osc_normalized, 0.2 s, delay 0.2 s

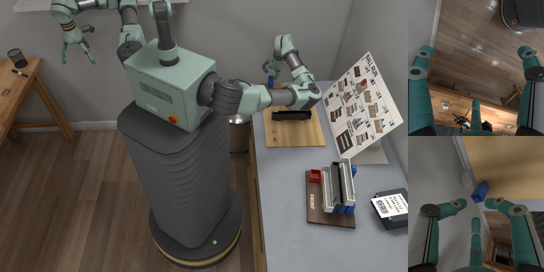R 585 -126 113, 25 27 -93, -95 24 -19, 37, tips 0 -27 146, 22 13 147, -23 13 147. L 49 608 279, 0 0 -100, 0 -100 0, 142, tips 0 82 147, 71 -41 147, -71 -41 147. Base. Camera -608 -653 1170, 49 42 -77, 58 -81 -7

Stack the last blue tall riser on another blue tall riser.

[0.003, -0.002, -0.139, 0.000, 0.000, 0.000, 0.49, 0.000, 0.000, 0.000, 0.000, 0.000, 0.000, 0.000, 0.000, 0.000, 0.001, 0.002, -0.001, 0.000, 0.000, 0.000, -1.00, 0.000, 0.000, 0.000, 0.000, 0.000, 0.000, 0.000, 0.000, 0.000, 0.000, 0.000, 0.000]
